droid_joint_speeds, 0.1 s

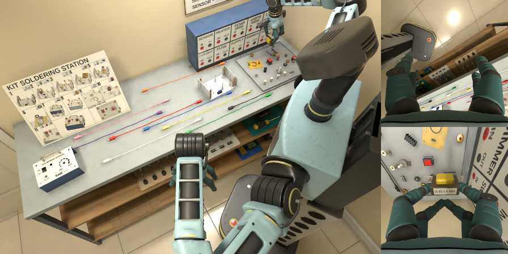R joints 16 114 -40 90 103 -73 25, 307 -640 136, -13 -18 -98, 79 -61 1, 42, tips 18 -28 130, 19 30 131, -19 5 130, -19 -5 130. L joints 144 78 -125 143 -69 93 83, 298 243 217, 0 1 -100, 94 35 1, 112, tips 19 66 131, 19 -66 131, -19 -66 131, -19 66 131. Torso joints 665. Base. Camera 137 479 963, 29 -46 -84, -88 -47 -5

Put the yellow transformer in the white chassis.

[-0.57, -0.31, 1.05, 0.48, -0.31, -0.38, 0.83, 0.76, 0.000, 0.000, 0.000, 0.000, 0.000, 0.000, 0.000, 0.000, 0.000, 0.000, 0.000, 0.000, 0.00, -0.01, 0.00, 0.00, 0.01, 0.00, 0.01, 0.00, 0.000, 0.000, 0.000, 0.000, 0.000, 0.000, 0.000, 0.000, 0.000, 0.000, 0.000, 0.000, -0.001, 0.000, 0.000, 0.00]
